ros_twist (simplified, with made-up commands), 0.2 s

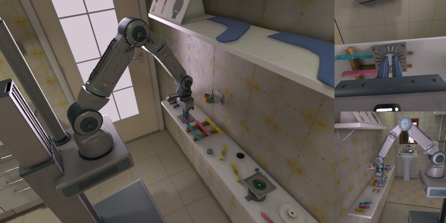R 546 24 76, 0 0 -100, 10 99 0, 8. Base. Camera 73 -727 768, 35 73 -59, 86 -50 -10

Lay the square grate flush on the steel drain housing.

twist: {linear: {x: -0.062, y: -0.222, z: 0.020}, angular: {x: 0.00, y: -0.01, z: -0.02}}
gripper: {position: 0.011}
cmd_vel: {linear: {x: 0.000, y: 0.000}, angular: {z: 0.00}}
